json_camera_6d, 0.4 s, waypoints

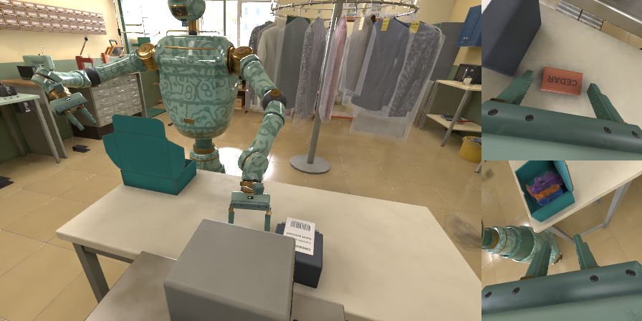R -613 -144 904, 59 78 19, -48 54 -69, 39. L 22 214 654, -8 99 -14, -100 -7 7, 91. Base. Camera 1328, 2 -89 -45
{"right": {"position": [-0.613, -0.144, 0.904], "rotation": [0.646, -0.321, -0.693, -0.479, 0.537, -0.695], "gripper": 0.039}, "left": {"position": [0.022, 0.214, 0.654], "rotation": [-0.060, -0.149, -0.987, -0.995, -0.065, 0.070], "gripper": 0.091}, "base": [0.000, 0.000, 0.000]}

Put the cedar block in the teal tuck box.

{"right": {"position": [-0.613, -0.144, 0.904], "rotation": [0.645, -0.322, -0.693, -0.479, 0.537, -0.695], "gripper": 0.039}, "left": {"position": [0.021, 0.218, 0.653], "rotation": [-0.056, -0.151, -0.987, -0.996, -0.063, 0.066], "gripper": 0.091}, "base": [0.000, 0.000, 0.000]}
